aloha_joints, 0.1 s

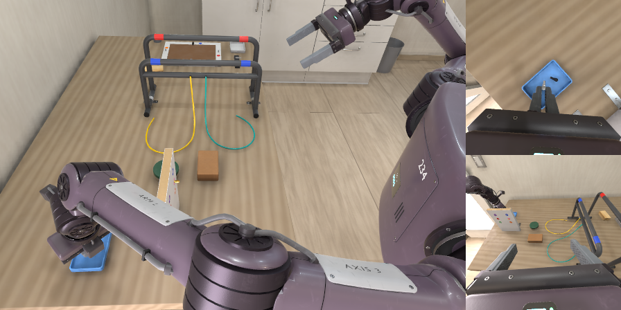R joints 100 117 -51 139 -64 29 -72, 384 -326 330, 75 36 -56, 44 -90 1, 110. L joints 103 18 -126 53 -52 25 -71, 712 183 40, 27 -14 -95, -43 -90 0, 7. Torso joints 618. Camera 333 446 675, 18 -70 -68, -95 -29 5
[1.800, 0.321, -2.198, 0.920, -0.905, 0.430, -1.247, 0.06, 1.744, 2.044, -0.893, 2.419, -1.115, 0.504, -1.264, 1.00, 0.618]

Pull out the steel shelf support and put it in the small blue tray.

[1.768, 0.279, -2.215, 0.851, -0.902, 0.455, -1.259, 0.00, 1.747, 2.047, -0.891, 2.422, -1.115, 0.507, -1.262, 1.00, 0.618]
